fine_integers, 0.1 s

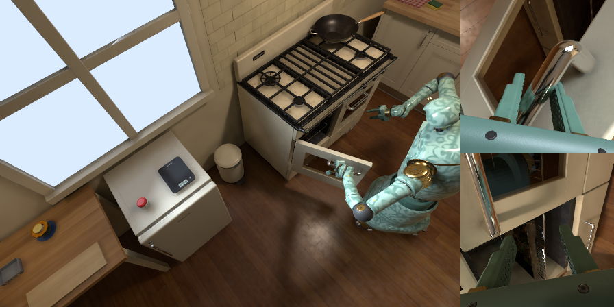R 476 -330 688, 76 -1 -65, -65 -1 -76, 52. L 487 196 678, 33 -48 -81, 45 -68 58, 31. Base. Camera 437 1122 2218, 40 -34 -85, -79 -60 -13
47553,-33020,68779,-17158,17015,-8033,5198,48684,19648,67787,24267,7346,2484,3108,0,0,0

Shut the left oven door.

47543,-33021,68777,-17156,17011,-8031,5198,49396,14808,67819,23571,8415,2976,3104,-15,17,-2
